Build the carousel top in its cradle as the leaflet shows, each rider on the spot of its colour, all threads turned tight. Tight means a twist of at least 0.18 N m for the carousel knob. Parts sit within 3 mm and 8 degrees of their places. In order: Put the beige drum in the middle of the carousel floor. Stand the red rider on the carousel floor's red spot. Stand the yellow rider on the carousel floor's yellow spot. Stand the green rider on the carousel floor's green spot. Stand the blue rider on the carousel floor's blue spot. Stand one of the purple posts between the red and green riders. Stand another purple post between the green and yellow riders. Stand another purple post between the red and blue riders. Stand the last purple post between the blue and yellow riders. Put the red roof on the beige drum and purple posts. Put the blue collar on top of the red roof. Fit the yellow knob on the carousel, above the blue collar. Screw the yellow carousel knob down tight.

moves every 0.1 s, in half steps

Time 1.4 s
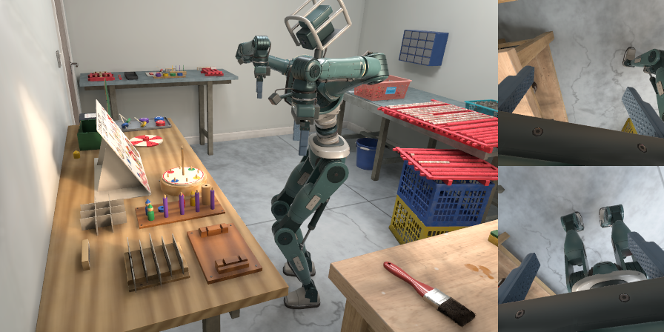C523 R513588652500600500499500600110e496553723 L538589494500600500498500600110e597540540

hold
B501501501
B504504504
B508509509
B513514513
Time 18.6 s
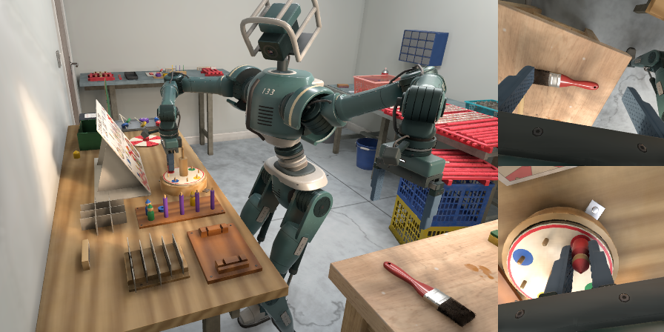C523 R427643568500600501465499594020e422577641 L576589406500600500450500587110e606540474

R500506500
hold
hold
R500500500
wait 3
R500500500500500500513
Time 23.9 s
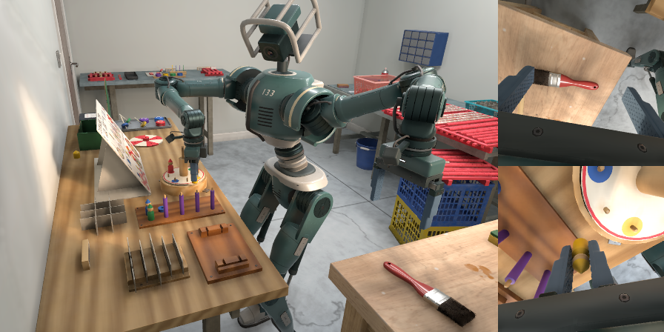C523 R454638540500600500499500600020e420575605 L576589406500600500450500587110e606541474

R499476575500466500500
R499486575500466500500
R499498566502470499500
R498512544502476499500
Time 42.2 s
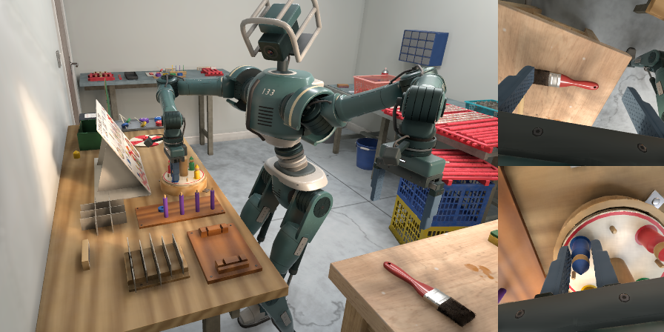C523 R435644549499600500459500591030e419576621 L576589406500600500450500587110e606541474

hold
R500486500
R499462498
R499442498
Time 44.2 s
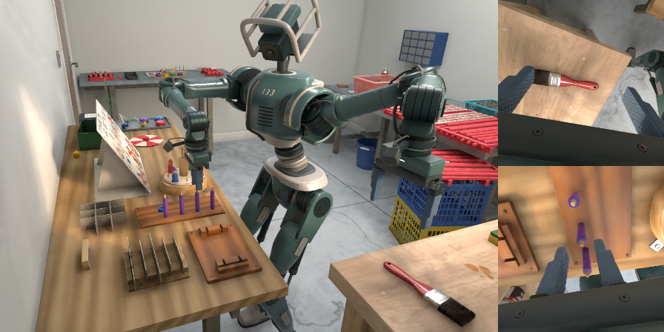C523 R460633512499600500459500591033e430571580 L576589406500600500450500587110e606541474

R501528502
R499542503
R500546500
R500538500
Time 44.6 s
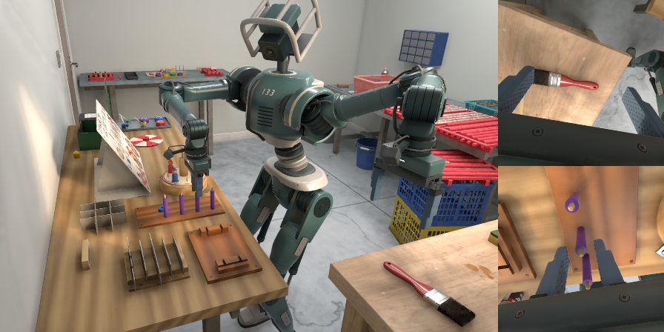C523 R460640512500600500459500591033e430576580 L576589406500600500450500587110e606541474

R501528502500500500467
R500516500
hold
R500502500
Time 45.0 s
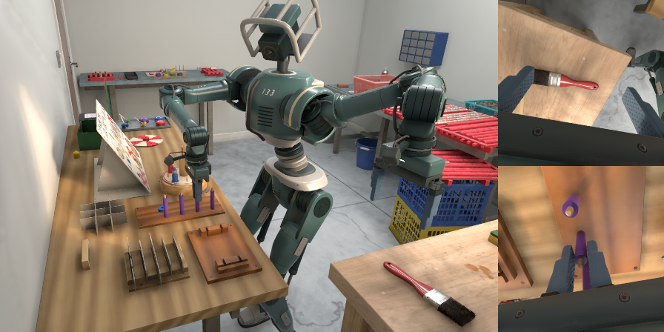C523 R460644512500600500459500591014e430578580 L576589406500600500450500587110e606541474

hold
hold
R500496500
R500480500
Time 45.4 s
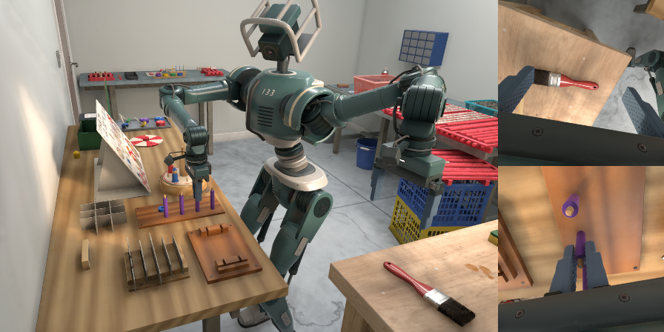C523 R460644512500600500459500591013e430578580 L576589406500600500450500587110e606541474

R500462504
R499454528
R498452553
R497450576e472464562
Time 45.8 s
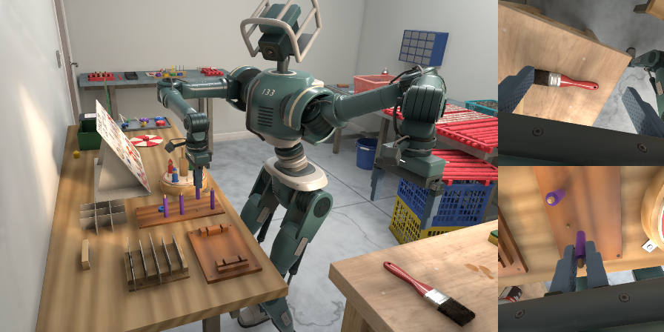C523 R460634520500600499459501591013e427573585 L576589406500600500450500587110e606541474

R495448586e474462570
R495448590
R494450591
R490452593
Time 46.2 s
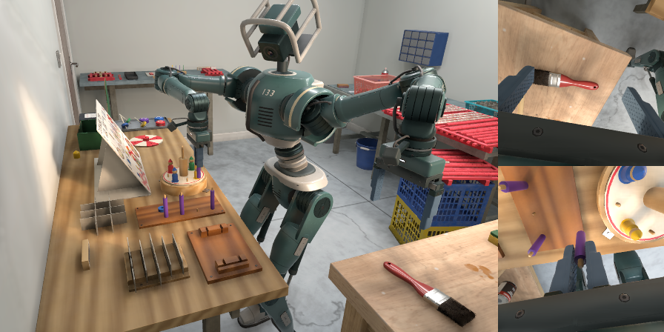C523 R458623538500600499459501591013e421566601 L576589406500600500450500587110e606541474

R487452595
R481454593502500499500
R474458593
R460468588
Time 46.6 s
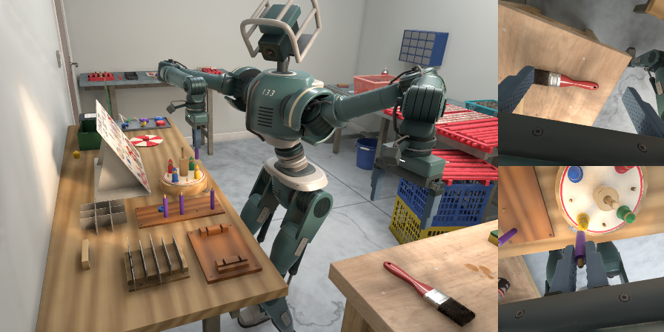C523 R454614558500600499459501591013e420562622 L576589406500600500450500587110e606541474

R450480585e515500610
R438504575e520512603
R431528563e521524588
R437558544
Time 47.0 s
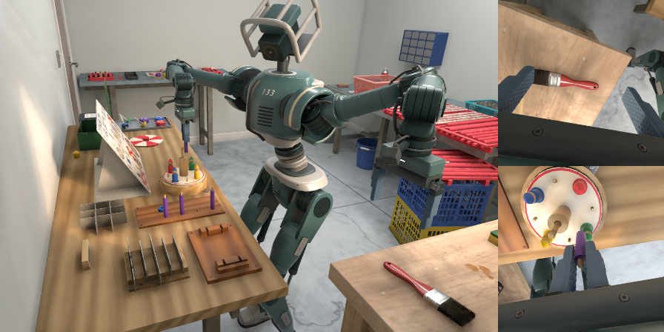C523 R441616573501600499459501591013e423565644 L576589406500600500450500587110e606541474

R451574528
R470570516
R488552506
R498528501
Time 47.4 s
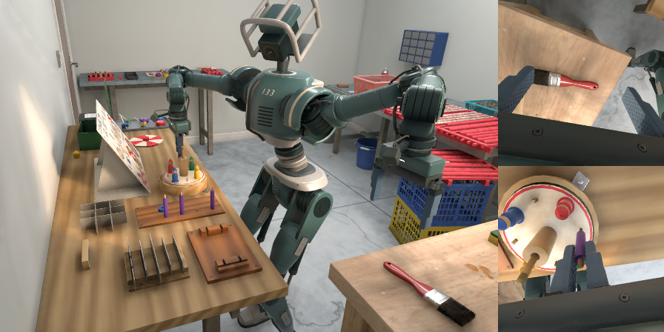C523 R435630576500600500459500591013e425572650 L576589406500600500450500587110e606541474

hold
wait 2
R500500500
R500506500
R500510500
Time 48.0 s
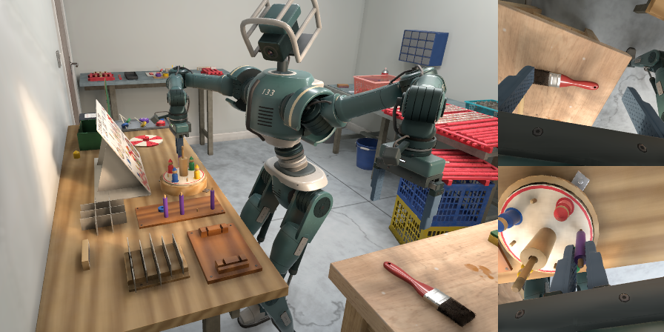C523 R435631576500600500459500591013e425572650 L576589406500600500450500587110e606541474

R500510500
R500508500
R500510500
R500510500
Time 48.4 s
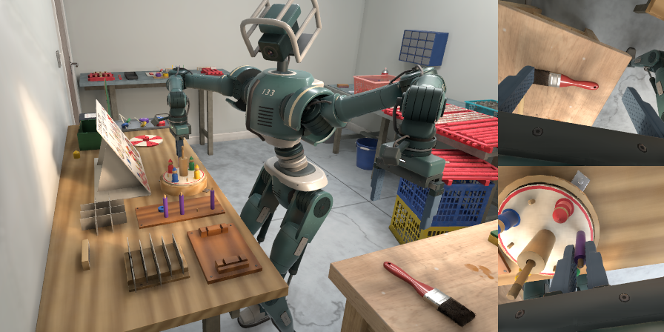C523 R435633576500600500459500591013e425573650 L576589406500600500450500587110e606541474

R500510500
R500510500
R500510500
R500508500
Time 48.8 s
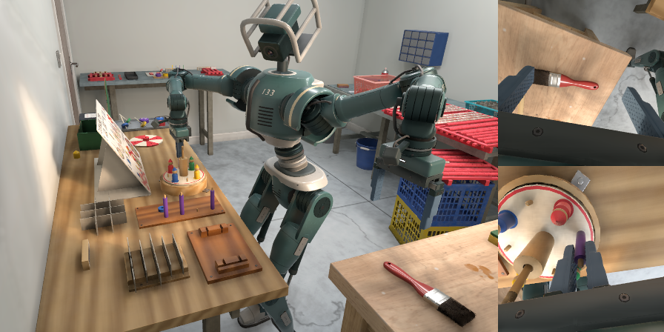C523 R435635576500600500459500591013e425574650 L576589406500600500450500587110e606541474

hold
hold
R500500500
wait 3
R500500500500500500517
hold
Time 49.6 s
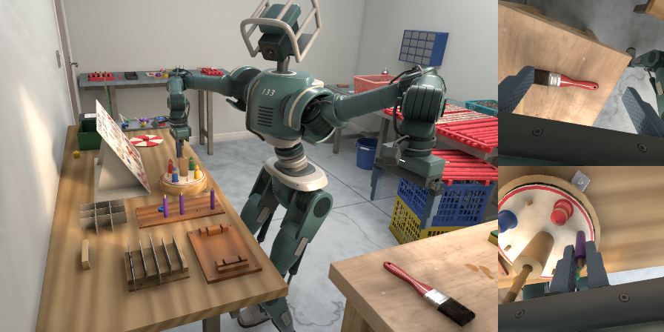C523 R435635576500600500459500591018e425574650 L576589406500600500450500587110e606541474

hold
hold
R500492500
R500470500
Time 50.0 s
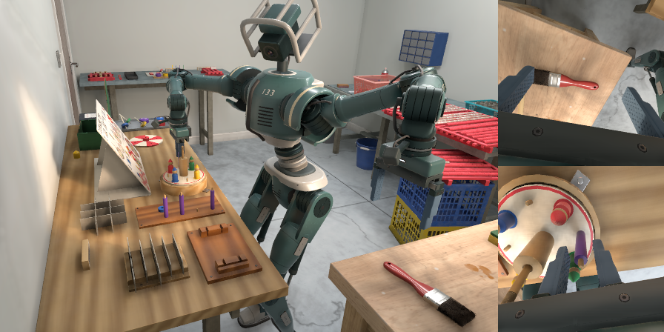C523 R435634576500600500459500591030e425574650 L576589406500600500450500587110e606541474

R503446501
R512432505
R524430499500498500503
R545444479
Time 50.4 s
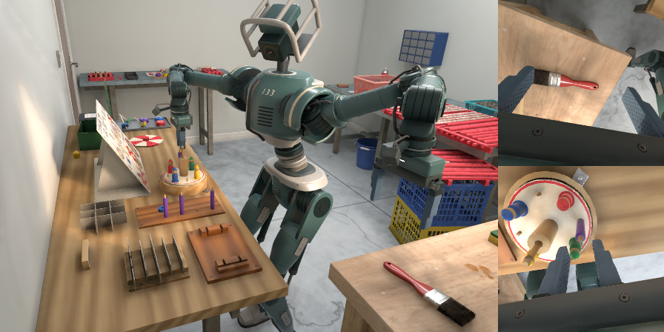C523 R438621576500600500458500591032e425569650 L576589406500600500450500587110e606541474

R559464453502498499500
R563482426502498499500e472472399
R560494408499496498500
R555506401
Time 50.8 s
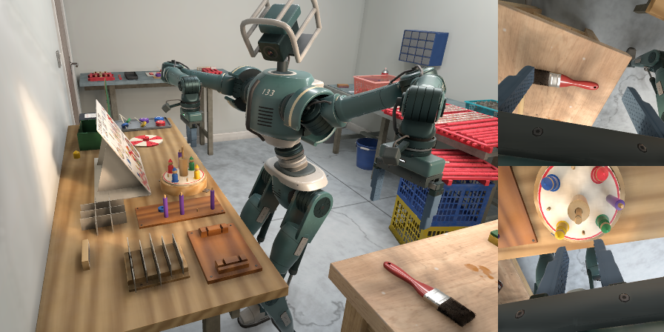C523 R450616562500600500456500590033e420564631 L576589406500600500450500587110e606541474

R554516400500498500500
R549522400500498500500
R546526399e515502382
R545528400497496499500
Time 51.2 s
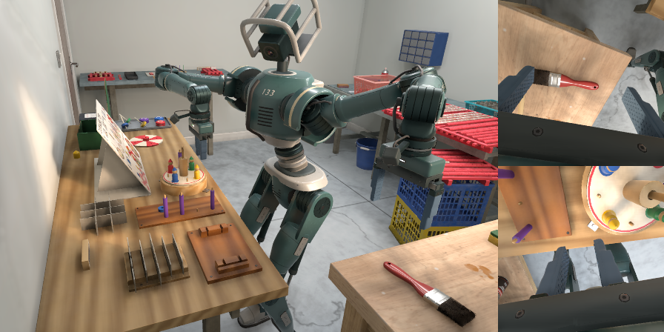C523 R461620541501600501455499589033e421564604 L576589406500600500450500587110e606541474

R545534400
R542540403498496501500
R534542414
R525540440
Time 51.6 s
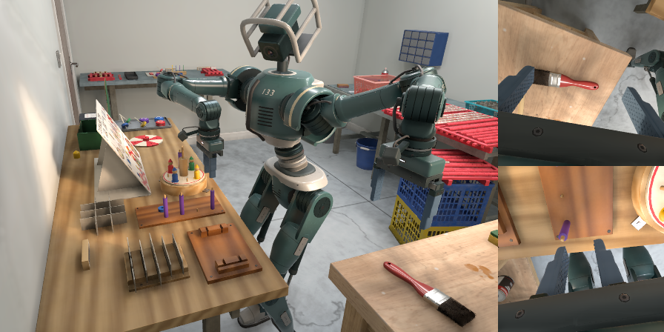C523 R470628521500600501453500588033e428568583 L576589406500600500450500587110e606541474

R514534466
R503518485
hold
hold
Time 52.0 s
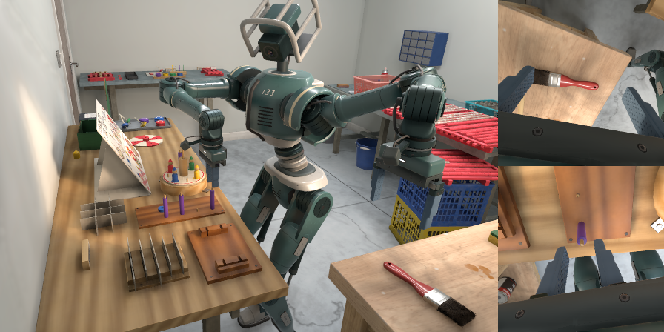C523 R472632517500600500453500588033e430571579 L576589406500600500450500587110e606541474

R498500501500498500500
hold
hold
R501514502
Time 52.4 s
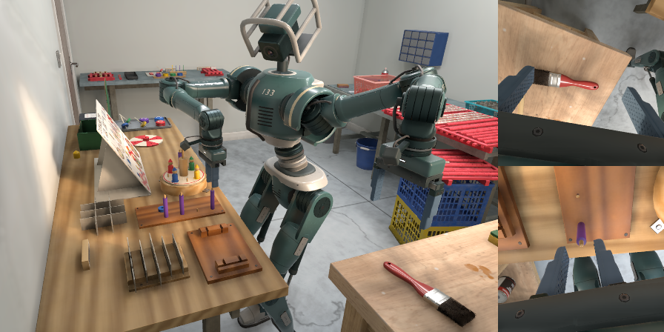C523 R472632517500600500452500588033e430571579 L576589406500600500450500587110e606541474

R501528502
R501542502
R502548499
R500542500
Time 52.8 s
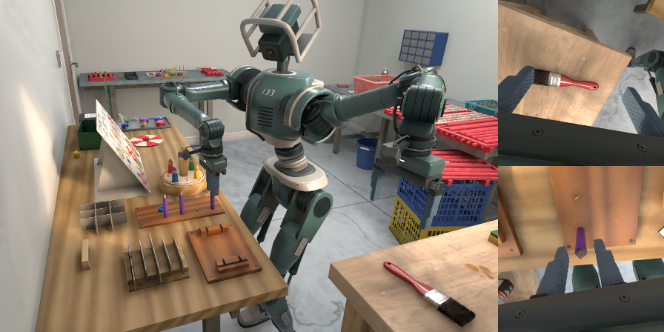C523 R472641517500600500452500588033e430575578 L576589406500600500450500587110e606541474

R500530500500500500467
R500516500
hold
R500502500
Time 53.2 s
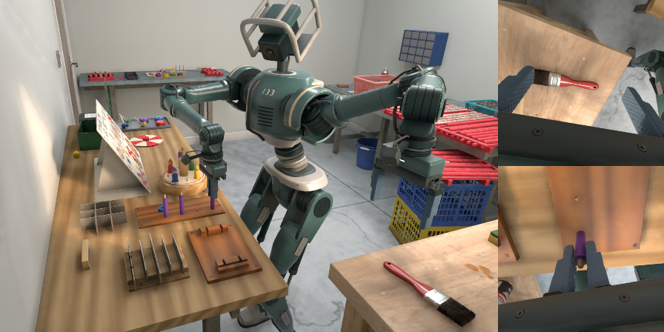C523 R472644517500600500452500588013e431577578 L576589406500600500450500587110e606541474

hold
hold
R500496500
R499480503
R497462508
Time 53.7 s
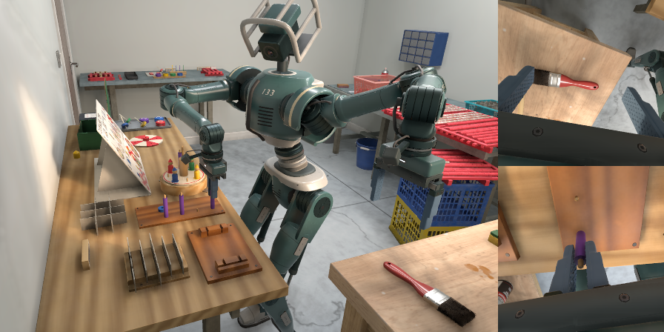C523 R472643517500600500452500588013e431576578 L576589406500600500450500587110e606541474

R493458535500496500500
R489464565500494500500
R482468591500490500500
R481470602500490500500
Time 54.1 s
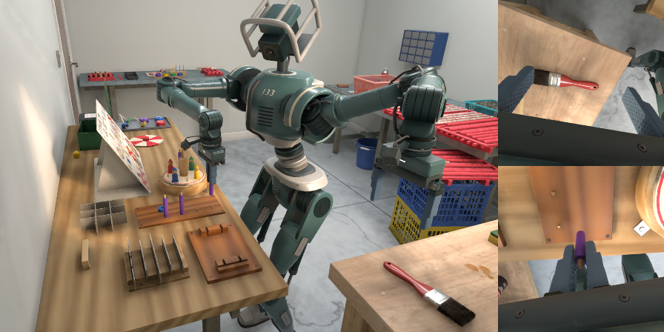C523 R470635529500600499449500586013e425572589 L576589406500600500450500587110e606541474

R481472607502488499500
R479472606502488499500
R471472603502488499500
R462476599502490499500
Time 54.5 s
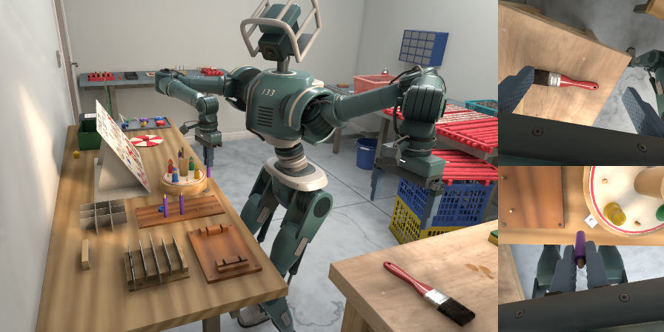C523 R465629551500600499442501581013e419568611 L576589406500600500450500587110e606541474

R452484586502490499500e499488618
R449492570502490499500
R460508548502492499500
R476522528
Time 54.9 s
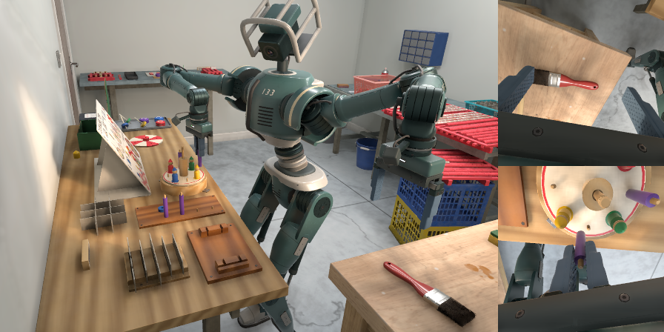C523 R455627566501600500436501577013e420568632 L576589406500600500450500587110e606541474

R490520512501498502500
hold
hold
hold
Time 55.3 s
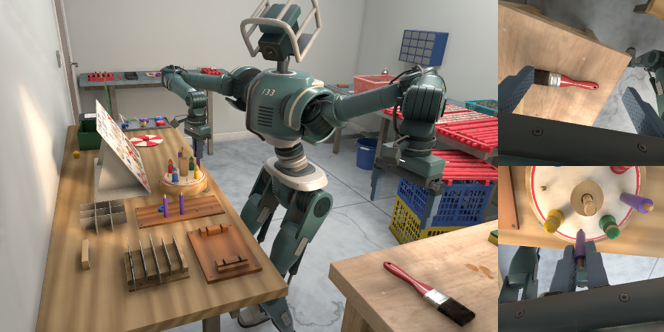C523 R454630567500600500435500576013e420569634 L576589406500600500450500587110e606541474

R500502500
R502506499
R503510501
R501510502
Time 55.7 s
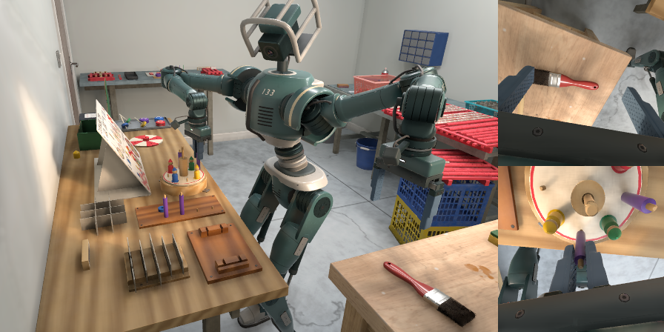C523 R454631567500600500436500576013e420570634 L576589406500600500450500587110e606541474

R500510500
R500510500
R500510500
R500512500
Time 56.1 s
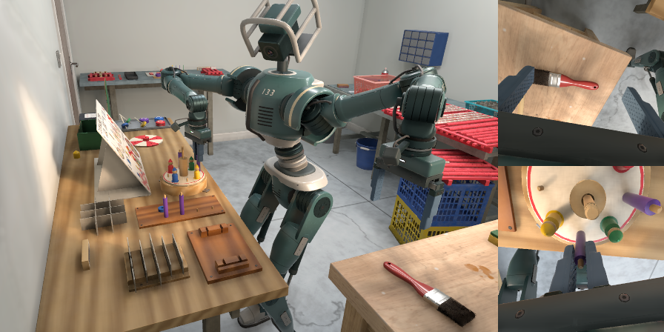C523 R454633567500600500436500576013e420571634 L576589406500600500450500587110e606541474

R500512500
R500510500
R500508500
hold
hold
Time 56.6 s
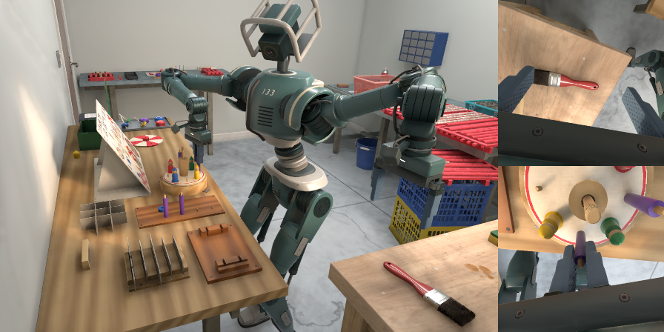C523 R454635567500600500436500576013e420572634 L576589406500600500450500587110e606541474

hold
R500500500
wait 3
R500500500500500500517
hold
hold
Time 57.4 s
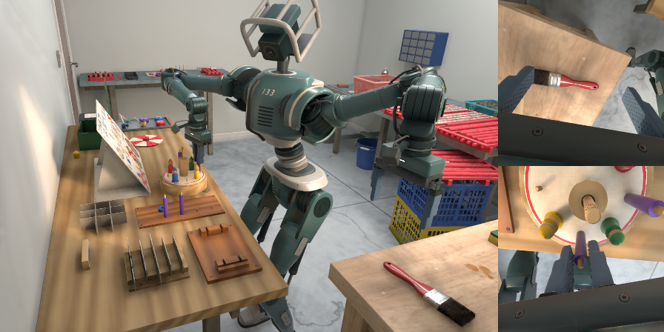C523 R454635567500600500436500577024e420572634 L576589406500600500450500587110e606541474

hold
R500492500
R500470500
R499452498
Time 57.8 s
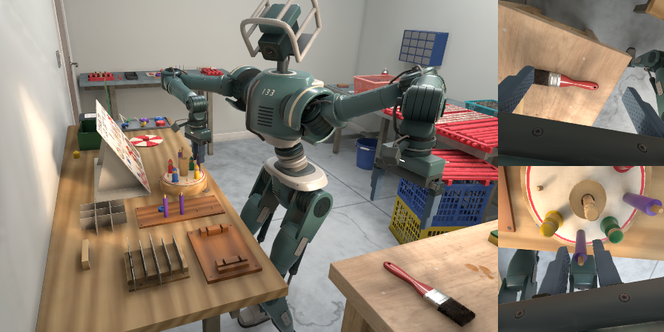C523 R454632567500600500436500576030e420571634 L576589406500600500450500587110e606541474

R499446498
R496456484500500500503
R489476454
R483492421
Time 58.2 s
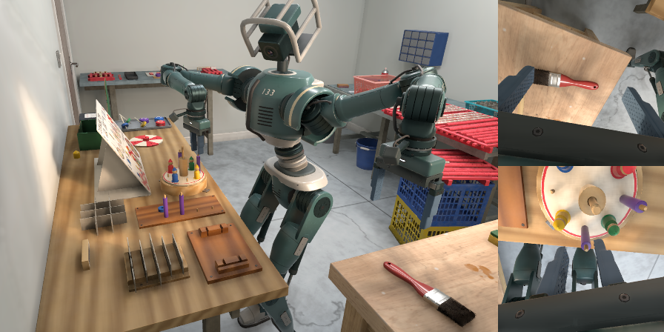C523 R453623563500600500436500576033e420566630 L576589406500600500450500587110e606541474

R481498399
R482500388e500496396
R485504386e508496394
R489508384
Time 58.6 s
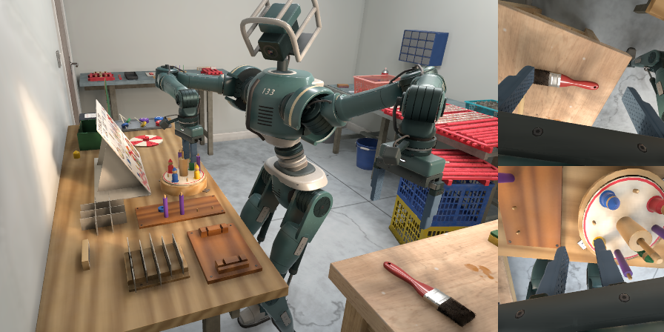C523 R450623541501600501435500576033e420566609 L576589406500600500450500587110e606540474

R491514383
R492520385
R493526388
R495532403
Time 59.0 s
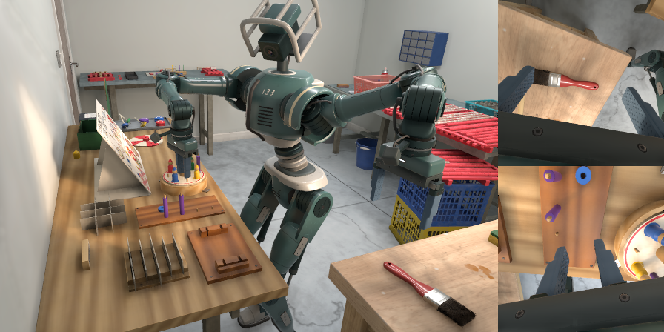C523 R448627517501600501435500576033e425569588 L576589406500600500450500587110e606541474

R495536430
R497532459
R498518483
hold
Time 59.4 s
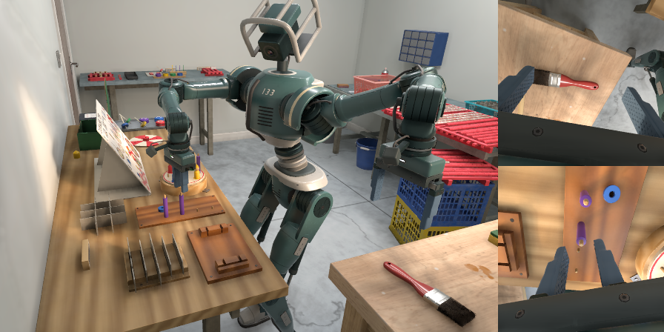C523 R448632507501600500436500576033e430572579 L576589406500600500450500587110e606541474

R498500501498500501500
R498500501
R500506500
R500518500499500503500
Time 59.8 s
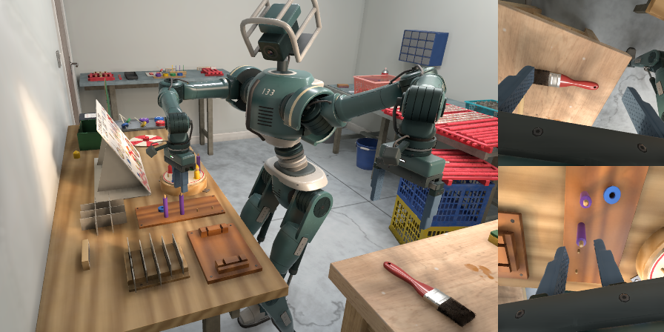C523 R448633507500600500436501576033e430572580 L576589406500600500450500587110e606541474

R501532502
R501542502
R500544500
R500538500
